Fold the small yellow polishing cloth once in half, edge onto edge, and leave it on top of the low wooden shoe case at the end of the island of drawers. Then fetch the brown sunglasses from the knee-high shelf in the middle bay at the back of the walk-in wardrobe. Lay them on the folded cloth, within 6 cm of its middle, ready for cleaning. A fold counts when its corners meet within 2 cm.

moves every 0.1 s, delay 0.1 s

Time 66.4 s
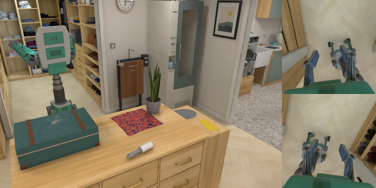C523 R143746999487598516577500564061e211642999 L091746999487598516578500563062e051647999

B519502490
B515501492
B512501494
B508500496
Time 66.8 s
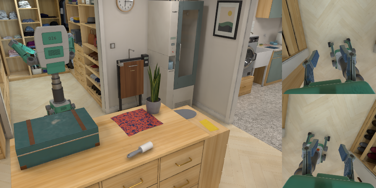C523 R140746999488598516579500561061e209642999 L086746999488598516580500560062e044647999

hold
B502500499
B504500500
B507500500
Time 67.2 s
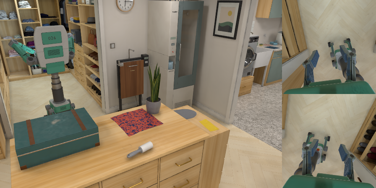C523 R140746999488598516580500560061e208642999 L086746999488598517580500560062e043647999

B511500500
B515499499
B519499499
B523499499
